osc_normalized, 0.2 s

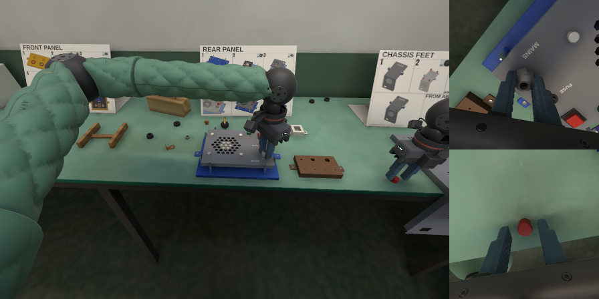R 549 -507 26, 0 0 -100, 0 -100 0, 34. L 585 -103 74, 0 0 -100, 86 51 0, 21. Base. Head 3 41. Camera 144 0 468, 75 4 -66, 5 -100 0

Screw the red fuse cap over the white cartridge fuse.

[0.002, 0.003, -0.058, 0.000, 0.000, 0.000, 0.38, 0.000, 0.000, 0.000, 0.000, 0.000, 0.000, 1.00, 0.000, 0.000, 0.000, 0.000, 0.000]
